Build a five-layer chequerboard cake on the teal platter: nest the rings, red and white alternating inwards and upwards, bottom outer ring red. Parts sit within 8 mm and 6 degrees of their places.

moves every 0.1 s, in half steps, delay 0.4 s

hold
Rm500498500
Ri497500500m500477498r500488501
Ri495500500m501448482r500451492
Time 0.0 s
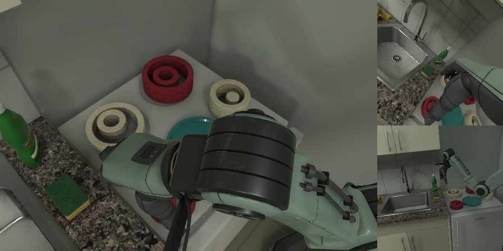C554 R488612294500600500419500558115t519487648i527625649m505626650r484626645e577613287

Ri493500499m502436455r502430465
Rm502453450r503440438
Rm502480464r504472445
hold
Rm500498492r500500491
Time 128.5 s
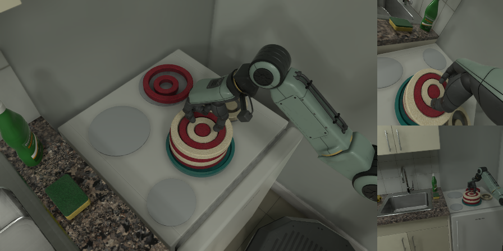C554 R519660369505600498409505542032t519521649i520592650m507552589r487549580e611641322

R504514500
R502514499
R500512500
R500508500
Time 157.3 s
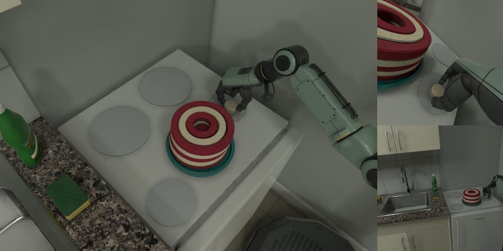C554 R543685407500600500413500550023t520527649i520585650m508552589r487548579e619642326

R500492500t500507499i500497499m500500496r500500496
R500482500i500496499
R499466498m500500496r500500497
R498452496r500501497
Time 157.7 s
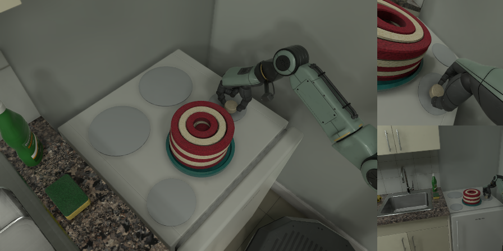C554 R543685407500600500413500550022t519527649i520583650m508552589r487548579e619642326

R494436492m500500497
R488424486
R480416474
R471414461
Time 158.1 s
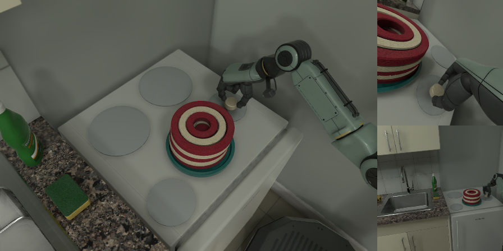C554 R543678407500600500413500550020t519528648i520583650m508552583r487549574e619642327

R462426443
R452442432500502500500
R446462424
R443478419
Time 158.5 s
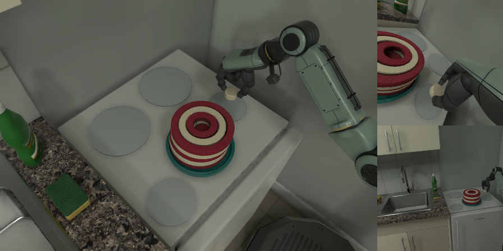C554 R539660401500600501413500550020t519529648i520583650m508552582r487549573e615641329

R448494423
R454506431
R460514444t501504500m500501499r500501499
R469516457498500501500
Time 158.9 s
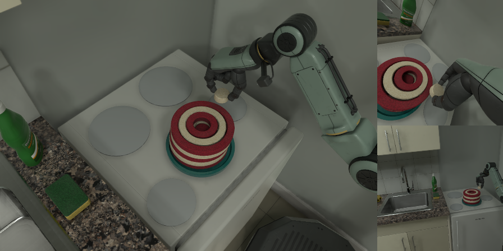C554 R527651384500600501414499551020t519529648i520583650m508552582r487549573e611641326

R481514472
R489508483
R495504494
hold
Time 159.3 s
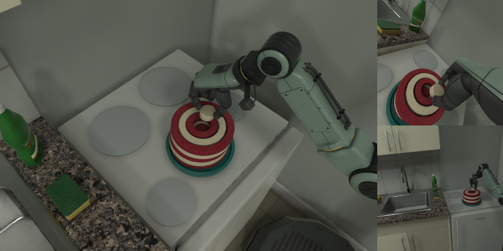C554 R518653371500600501414500551020t520529649i520583650m508553581r487550572e609641322

hold
hold
R501508502
R500514504t501503499i500497499
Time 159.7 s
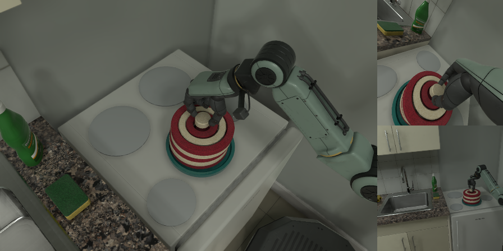C554 R517654369500600500414500551020t520529649i520583650m508553581r487550572e609641322

R502516504t500501500i500499500
R501514502t500499500i500501500
R500510500
R500506500t500499500i500501500
Rt500499500i500501500
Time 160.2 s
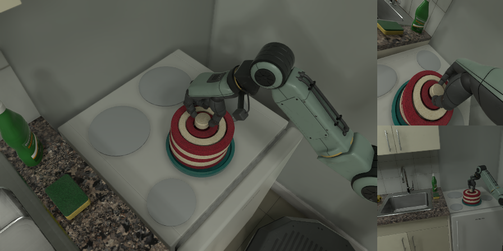C554 R517656370500600500414500551020t520529649i520583650m508553581r487550572e610641321

R500502500t500497500i500503500
Rt500493500i500506500m500500503r500499502
Ri500506500m500499505r500499505
Rt500496500m499499506r500499506
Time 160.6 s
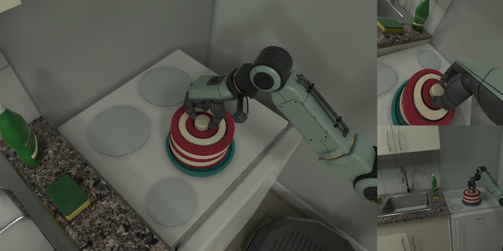C554 R517658370500600500414500551022t520527649i520584650m508553581r487550572e611642321

Rm499500505
R500498500r500499503
R500490500t500496500i500504500m500500502
R500478500t500493500i500507500
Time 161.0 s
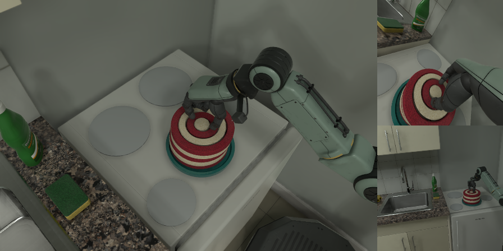C554 R517659370500600500414500551031t520521649i520590650m508553585r487549575e611642321

R502464499t500490500i500510500
R504450500t500489500i500511500
R514436502t500489500i500511500
R528428502t500491500i500509500
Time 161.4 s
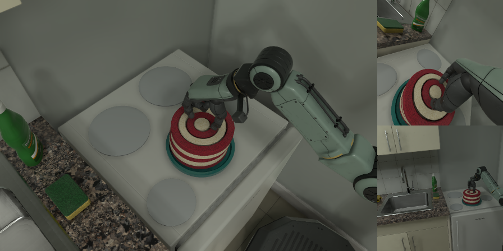C554 R517657370500600500414500551035t520519649i520593650m508552589r487548579e610641321

R546440501
R557456502
R557474502
R548488502
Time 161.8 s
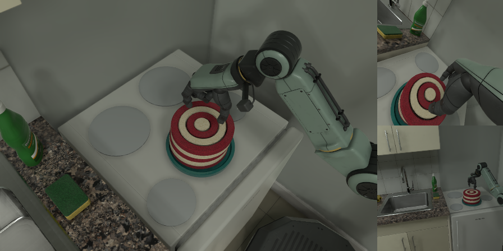C554 R519645370499600501414499551055t520506649i520607650m508552589r487548579e606640324

R533498503
R519500502
R509500500
hold
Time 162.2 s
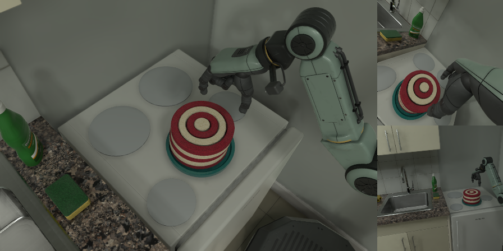C554 R531636370499600501414499551060t519502649i520610650m508552589r487548579e610641324

hold
hold
hold
hold
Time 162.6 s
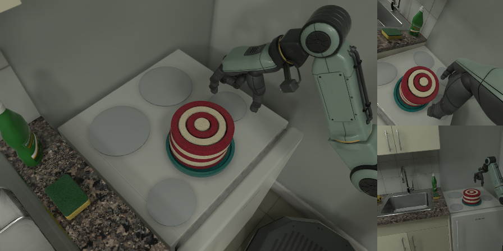C554 R535636371500600500414500551060t519502649i520610650m508552589r487548579e611641324

hold
hold
hold
hold
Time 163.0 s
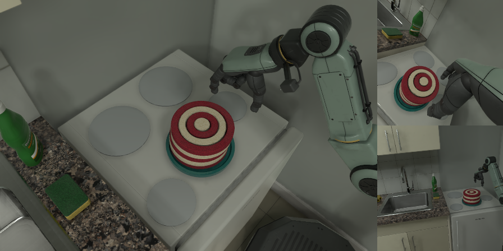C554 R535636371500600500414500551060t519502649i520610650m508552589r487548579e611641324

hold
hold
hold
hold
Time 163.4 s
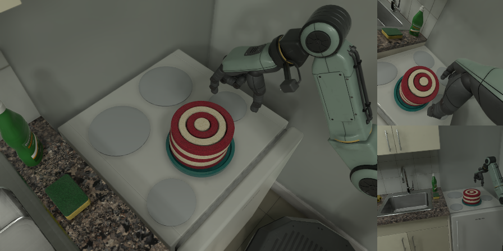C554 R535636371500600500414500551060t519502649i520610650m508552589r487548579e611641324

done
